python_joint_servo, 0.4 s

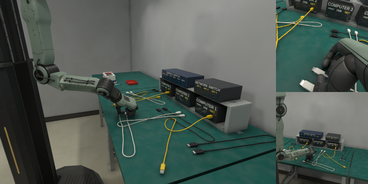R joints 21 -9 97 38 -70 -31, 463 19 808, -11 39 -91, 98 18 -4, 11, tips 22 35 129, 24 78 131, 8 52 89, -14 48 80. Torso joints 758. Base. Camera 475 -837 1211, 6 95 -30, 100 -7 -2
arm.servo_j([0.367, -0.164, 1.697, 0.664, -1.215, -0.540])
arm.gripper.move(0.011)
arm.move_thumb(0.022, 0.035, 0.129)
arm.move_index(0.024, 0.078, 0.131)
arm.move_middle(0.008, 0.052, 0.089)
arm.move_ring(-0.014, 0.048, 0.080)
torso.move(0.758)
base.move(0.000, 0.000, 0.000)

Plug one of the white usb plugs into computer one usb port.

arm.servo_j([0.364, -0.160, 1.656, 0.673, -1.184, -0.556])
arm.move_ring(-0.014, 0.049, 0.079)
